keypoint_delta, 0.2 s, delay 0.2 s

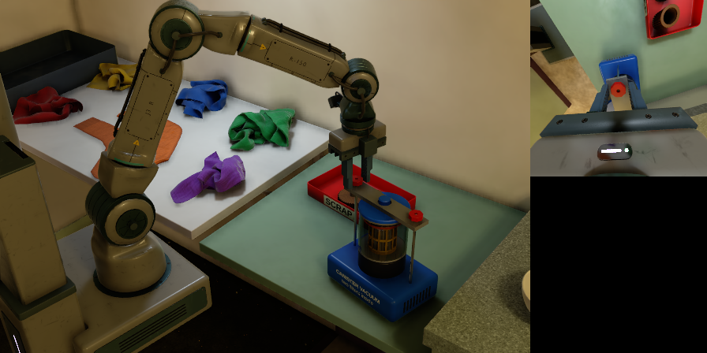R 151 771 1187, 1 100 0, 86 -1 51, 35. Base. Camera 1792, -3 54 84, 100 5 0

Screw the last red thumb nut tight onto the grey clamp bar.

R501500500541500473458500527 B500500500
